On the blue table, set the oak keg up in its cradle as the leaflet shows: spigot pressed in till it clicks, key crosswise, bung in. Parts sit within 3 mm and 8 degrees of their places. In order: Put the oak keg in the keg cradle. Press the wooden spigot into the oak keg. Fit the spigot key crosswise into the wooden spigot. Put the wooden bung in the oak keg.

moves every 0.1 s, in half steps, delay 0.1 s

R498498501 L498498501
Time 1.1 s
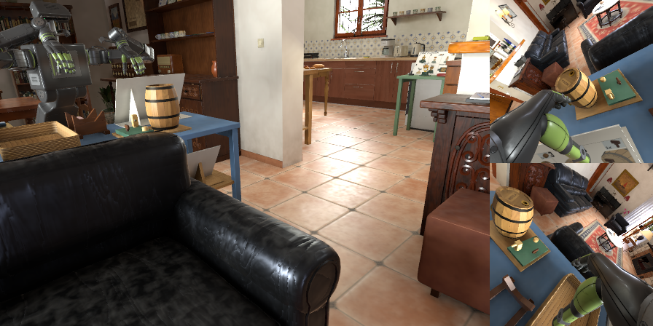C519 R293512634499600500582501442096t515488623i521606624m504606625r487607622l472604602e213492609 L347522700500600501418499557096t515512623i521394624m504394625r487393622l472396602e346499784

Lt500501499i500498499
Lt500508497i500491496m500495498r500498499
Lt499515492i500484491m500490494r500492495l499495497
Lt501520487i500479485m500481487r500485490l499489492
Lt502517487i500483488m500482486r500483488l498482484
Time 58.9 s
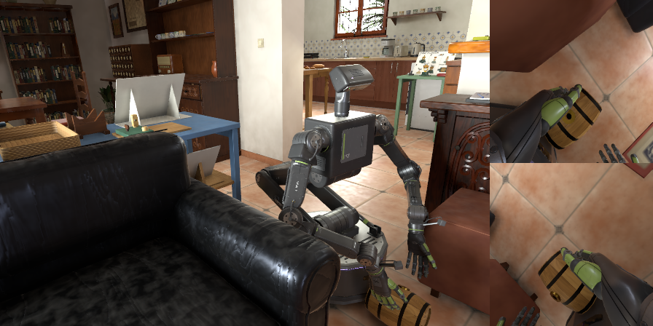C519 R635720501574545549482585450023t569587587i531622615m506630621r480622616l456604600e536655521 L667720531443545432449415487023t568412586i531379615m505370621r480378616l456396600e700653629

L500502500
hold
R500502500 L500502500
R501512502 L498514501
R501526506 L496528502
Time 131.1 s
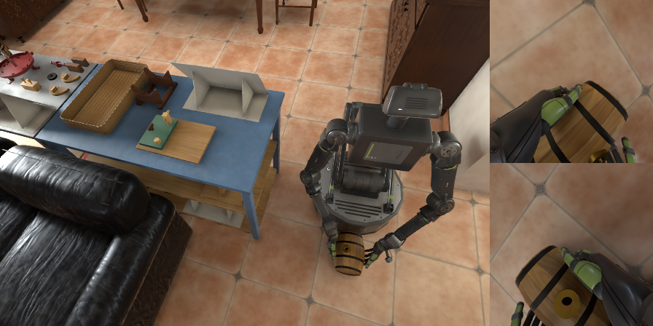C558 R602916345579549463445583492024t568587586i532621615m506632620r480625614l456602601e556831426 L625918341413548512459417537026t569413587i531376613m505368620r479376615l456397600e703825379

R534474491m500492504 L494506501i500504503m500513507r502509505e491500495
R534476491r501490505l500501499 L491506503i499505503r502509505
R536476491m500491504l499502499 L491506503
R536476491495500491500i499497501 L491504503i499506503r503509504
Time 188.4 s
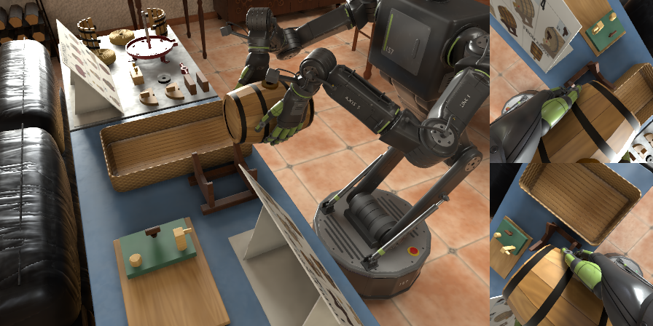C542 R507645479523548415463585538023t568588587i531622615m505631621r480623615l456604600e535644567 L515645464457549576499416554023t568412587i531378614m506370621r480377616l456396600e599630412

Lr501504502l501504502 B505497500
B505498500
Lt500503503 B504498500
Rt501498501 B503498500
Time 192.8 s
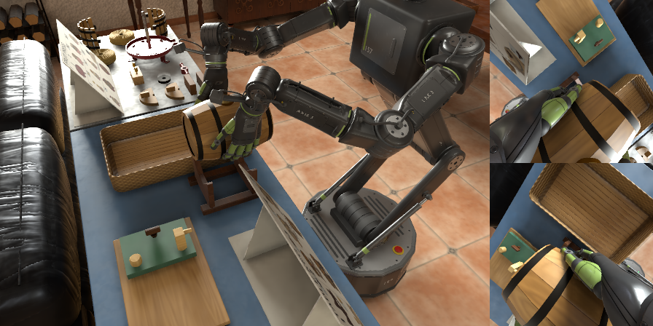C542 R477652469526549417467586540023t569588587i531622614m505631621r480623616l456603600e519635556 L485653454459549576495415552023t568412587i531378614m506370621r480378615l456396600e577629420

R498516467 L483520520507504502500t501505504
R506520474 L490524525l501504502
R509522477t501496503 L495526528508504503500r501505502
R512522477 L496524530i497515507
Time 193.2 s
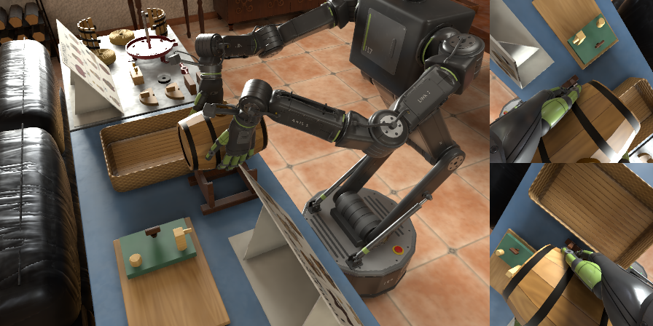C542 R475659468526549417468586540023t568588586i530622615m505631621r480623616l456604600e519636555 L483660452458549576494415552023t568412587i531378614m506370621r480377616l456396600e577631421

R515516477 L498518531
R516512479 L498514531
R514504480i500497501 L498506531i496515507l501504503
R513498478t502496503 L498500531
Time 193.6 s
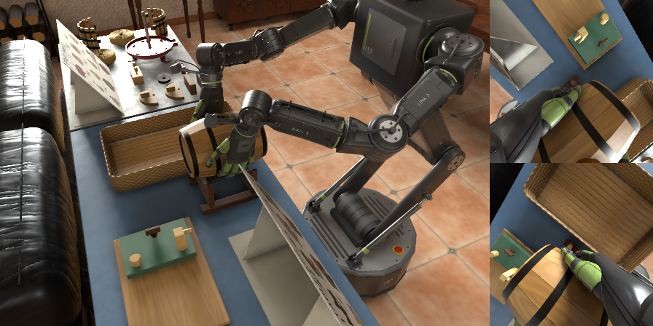C542 R475665468525549417468585541023t568588586i531622615m505631621r480623616l456604600e520639556 L483665452458549576494415552024t568412587i531378614m506370621r480377616l456396600e577634422

L498494531
Rt502496503 Lr500505502l500505503
hold
hold
R515490477 L498494531l501505502
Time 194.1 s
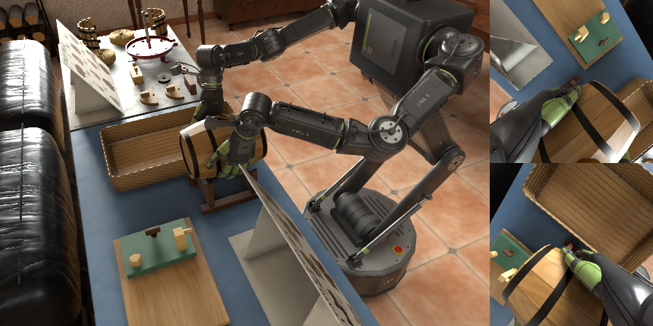C542 R475665468525549417467585541023t568588586i531622614m505631621r480623616l456604600e520639556 L483666452458549576494415552024t568412587i531378614m506370621r480378615l456396600e578634422

R515494477493500498500l507483507 L498498531t501505504
R516498476t502495503 L499502530
R516498476494500500500 L498502528510506502500
R516498476 L499500530t500504504
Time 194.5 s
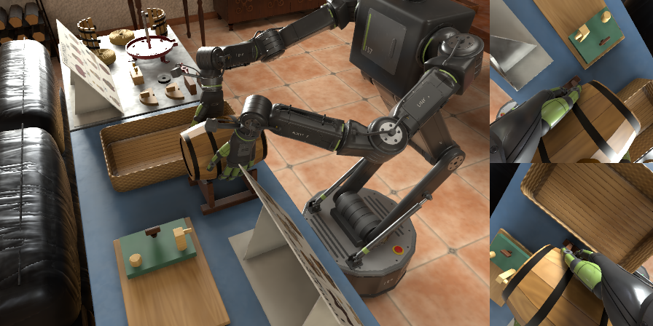C542 R475667467525550417468585542023t568587586i531621614m505631621r480623616l456604600e520640555 L483668452459549577494414551024t568413587i531378615m506370621r480378615l456397600e578635422

R515496477t502496504 L498498531r501504503
L498494531508504503500
Ri500498501l506483507 Lt500503504
hold
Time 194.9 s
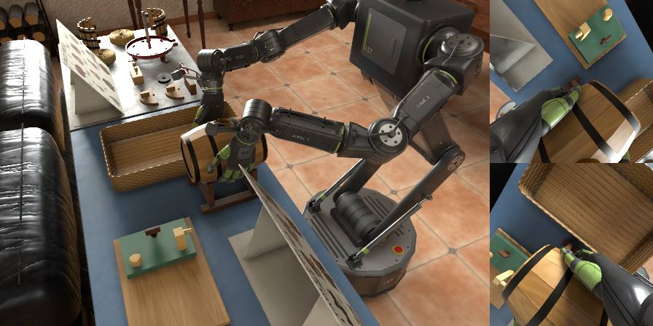C542 R475669467525550417468585542024t569587587i531621614m505631621r480623616l457604600e520640555 L483669452459549577494414551023t568412587i531378614m506370621r480378616l456397600e578636422

hold
R515488477 L498490531t501504504i496515506r501505502
R515490477i500499501 L498494531
R515494477 L498496531
R515496477l505482507 L496498530t501504504
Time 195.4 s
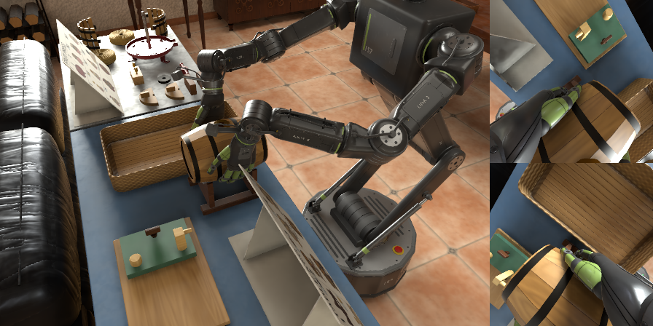C542 R475669467525550417468585542024t569587587i531622615m505631621r480623616l457604600e521640555 L483670452459548577494414551023t568412587i531379614m506370621r480378616l456397600e578637422

R515496477i499498501 L496498530
R513498475t500496504 L496500530t501504503
R515498474 L496500530
Ri500499501 L496500530r501503502
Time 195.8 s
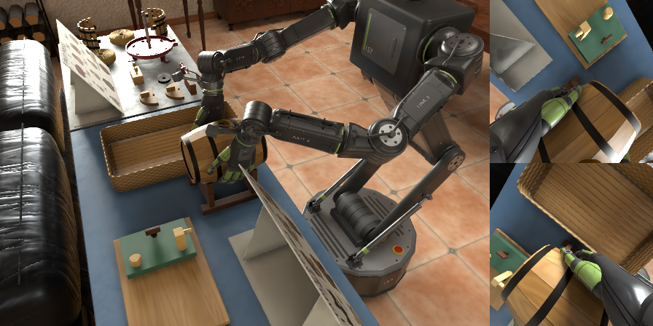C542 R475670468525551417468585542024t569587587i531621615m505631621r480623616l456602601e521641555 L483671452459549577495414551024t569413587i531379615m506370621r480379616l456398601e578637422

R515496474l506484507 L496500530t500503503l500503501
Rt499497504 Li496513506
Rl505485506 Lt500503503r500502501
Ri500500499 Li497512506l501502501
L498496528t499502503
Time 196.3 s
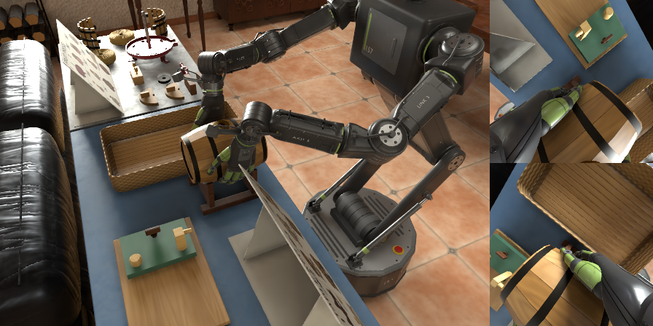C542 R475671468525551418467585542024t569587587i531621615m505631621r480623616l456602601e521641555 L483671452458549577495414551024t570414587i530379615m506370621r481379616l456398600e578637422

R515490474l505486506 L498492528i498512506l501501501
R515486474t499498504i500501500l505486505 L497488527t498501504
R515482474l505487505 L498484525t497501504r500502501
R516478476t499497504 L498480525508506503500t497501503i499513506r500502501
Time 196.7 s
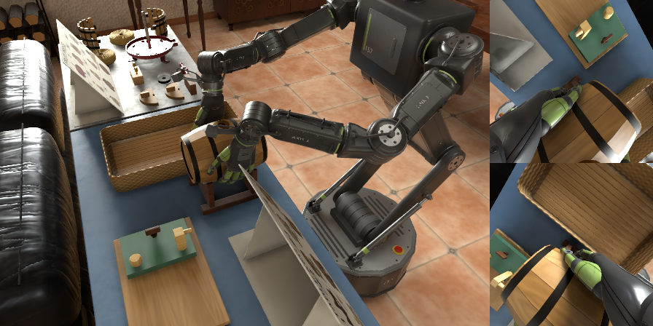C542 R475670467525551417468585542023t569588587i531622614m505631621r480623616l455603600e521640555 L483671452459548577494414551023t569412587i529378615m506370621r480378616l456396600e578637422

R515478477t499496504 L498480525t497502503i499513506
R513482478491500502500t498497504 L497484527t497502504
R513490478t500496504 L498492528
R511498480 L496498530i499514506
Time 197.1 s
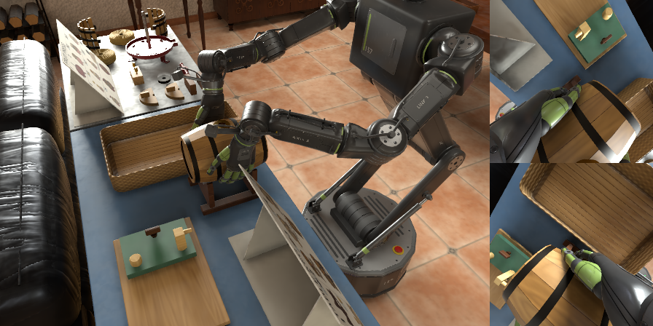C542 R475669467524550417467585542023t567588587i531622614m505631621r480623616l455603600e521641555 L483670452459548577495414551023t568412586i530378614m506370621r480377615l456396599e578637422

R513500478 L496500530i500514506l501504502
R515498477 L497502527l501504502
R515496477t501495504 Lr500503502
Rl506487506 Ll501503502
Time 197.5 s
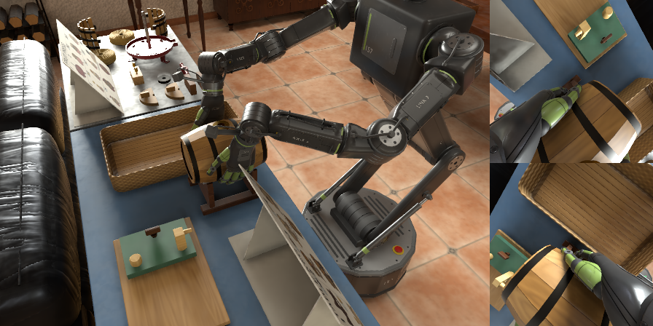C542 R475671467524550417467585542023t568588587i531622615m505631621r480623616l456602601e521641555 L483671452459548577495414551023t568412587i531379615m506370621r480378616l456397600e578637423

hold
hold
R513494478t500496504i503516488m501517487r498517487l499502499 L498498525i502497499m500483488r497483488l497488492
R511494480494498500500i504524478m501523481r497522481l495510493 L498498523505504503500i504479484m500476480r496473476l495481484
R510496484t500497504m500521481l494512490 L499498517i505478481m500479481l495482483
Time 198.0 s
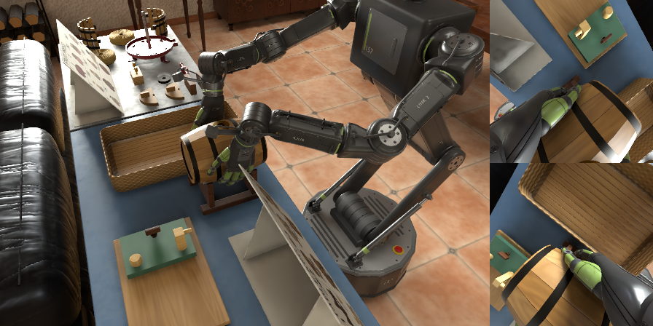C542 R475670467523550416467585541037t566589586i533636604m506646610r478637605l455607598e521641555 L483671453458548577495414551032t567410585i532372611m506354610r478362605l453386593e578637423

R508498493497500500500t500496505m500512487r499511488l494511489 L502500509503502500500i503482482m500489487r499489487l497490488
R506500500t501495505l498512488 L504500505i500493491r500498497l499496495e496494501
R502500506500498500500t503494505l500509491 L506500500502502499500t499504505
R499500511 L508500493500500497500
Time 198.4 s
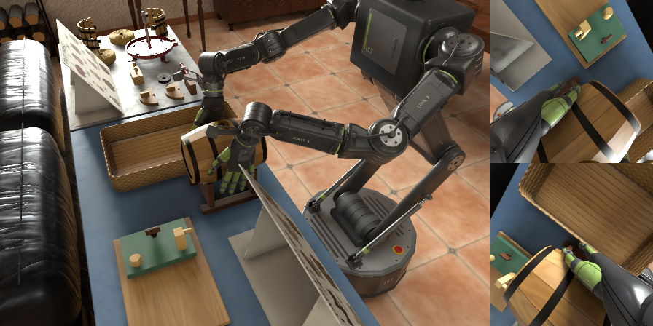C542 R474671467522550416467585542049t567587588i534646593m506657598r477648593l450622583e521641556 L483671452458548577495414551047t567412588i534356596m506346601r477352593l451376581e578637422

R497498518502498499500t503496502 L510498487
R494496524 L511494480
R492490525t500503498e499500508 L512490477t502498498
R496474520t499504497e498496504 L510476484t502498496
